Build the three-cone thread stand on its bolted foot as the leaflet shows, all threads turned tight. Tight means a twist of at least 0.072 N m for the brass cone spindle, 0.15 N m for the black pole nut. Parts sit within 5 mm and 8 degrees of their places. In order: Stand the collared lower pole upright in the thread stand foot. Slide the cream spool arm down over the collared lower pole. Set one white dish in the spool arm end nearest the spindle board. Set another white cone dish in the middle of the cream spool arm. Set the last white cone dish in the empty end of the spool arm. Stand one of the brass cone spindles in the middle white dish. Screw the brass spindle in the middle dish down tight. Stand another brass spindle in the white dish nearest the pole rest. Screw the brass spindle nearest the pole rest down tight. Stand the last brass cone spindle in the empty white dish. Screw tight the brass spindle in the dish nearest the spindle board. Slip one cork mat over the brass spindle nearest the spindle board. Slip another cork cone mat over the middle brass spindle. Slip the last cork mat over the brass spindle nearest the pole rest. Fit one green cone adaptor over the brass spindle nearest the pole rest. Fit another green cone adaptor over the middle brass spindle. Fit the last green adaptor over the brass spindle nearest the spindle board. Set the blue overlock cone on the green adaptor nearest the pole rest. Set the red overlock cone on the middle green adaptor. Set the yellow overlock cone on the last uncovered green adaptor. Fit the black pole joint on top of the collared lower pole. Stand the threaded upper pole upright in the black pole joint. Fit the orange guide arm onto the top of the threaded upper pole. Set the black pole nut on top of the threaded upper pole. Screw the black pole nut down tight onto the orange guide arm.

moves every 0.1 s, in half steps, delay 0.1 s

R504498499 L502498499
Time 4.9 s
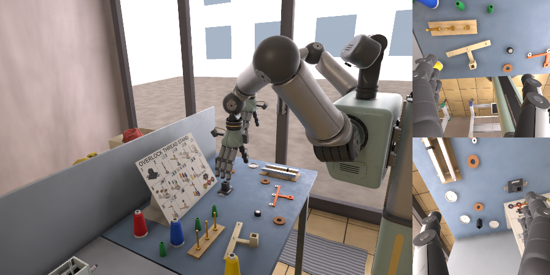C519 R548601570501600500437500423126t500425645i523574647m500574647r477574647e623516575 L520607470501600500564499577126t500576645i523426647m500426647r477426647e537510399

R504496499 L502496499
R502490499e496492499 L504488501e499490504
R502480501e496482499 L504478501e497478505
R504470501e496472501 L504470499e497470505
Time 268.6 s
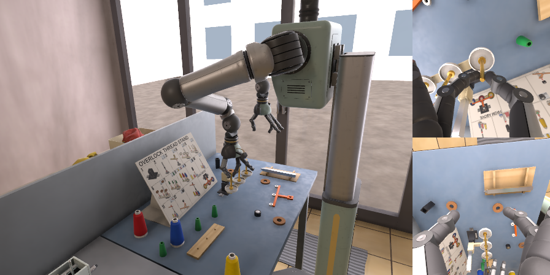C519 R569614599501600499585499448069t500456645i523603629m500543647r477600632e622512639 L521637517499600500412499452005t500514645i523401632m500492647r477398629e472537470

L501500497498584501500i500506505r500506505
L501500497498602501500t500486494i500506505m500518490r500506505
L502498499498606501500i500507505r500506505e496476517
L501498497498608501500i500506504r500507505
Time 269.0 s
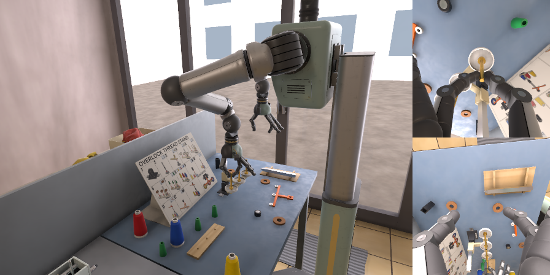C519 R569614599501600499585499448069t500456645i523603629m500543647r477600632e622512639 L521637517499600501400499502002t500512645i523405636m500492646r477404635e472535472

L501498497498608501500i500506504
L501498497498606501500i500506504e499476517
L499500498498606501500r500504502
L499500498498608501500r500505503
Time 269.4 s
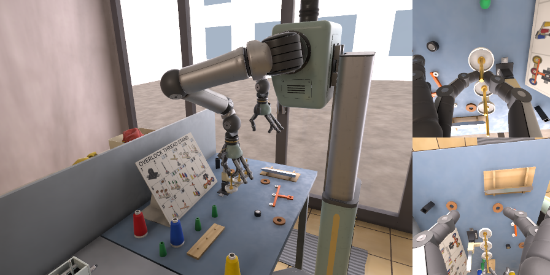C519 R569614599501600499585499448069t500456645i523603629m500543647r477600632e622512639 L521637517498600500432499574002t500511645i523412641m500491646r477411640e472530476

L499498498500606500500e501472516
L500498500500606500500t500488495r500505503
L500498500498606501500
L502498499498606501500
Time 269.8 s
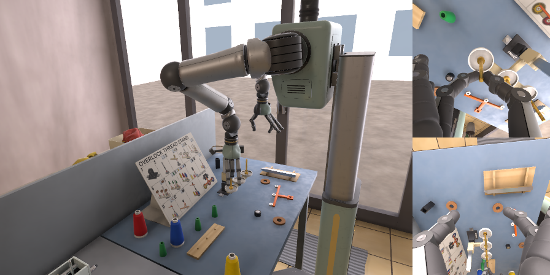C519 R569614599501600500585499448069t500456645i523603629m500543647r477600632e622512639 L521637517499600501506499600002t500511645i523415643m500491646r477416643e472524479

L500500500498608501500e500494504
L500500500498606501500
L500500500498608501500e499502498
L500500500498608501500e501506497
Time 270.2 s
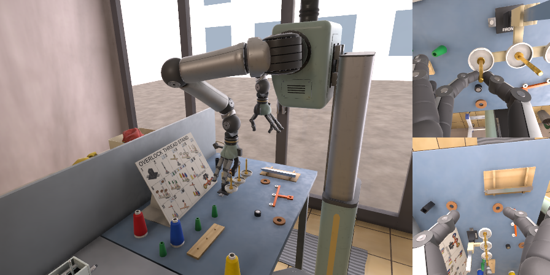C519 R569614599501600500585499448069t500456645i523603629m500543647r477600632e622512639 L521637517499600500576501565002t500510645i523415643m500491646r477418644e472521482

L500500500498606501500
L501500502498604501500
L501500502498600501500
L501500502500564500500
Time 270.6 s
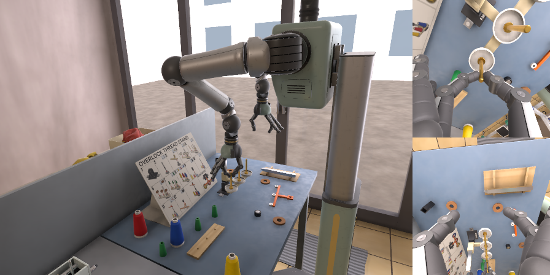C519 R569614599501600500585499448069t500456645i523603629m500543647r477600632e622512639 L521637517498600500600502491002t500511645i523415643m500491646r477418644e473520484

hold
hold
hold
hold
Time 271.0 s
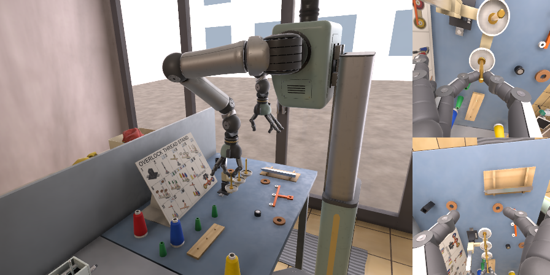C519 R569614599501600500585499448069t500456645i523603629m500543647r477600632e622512639 L521637517499600500593501463002t500511645i523415643m500491646r477418644e473518485

L502498499500500500500
hold
hold
hold
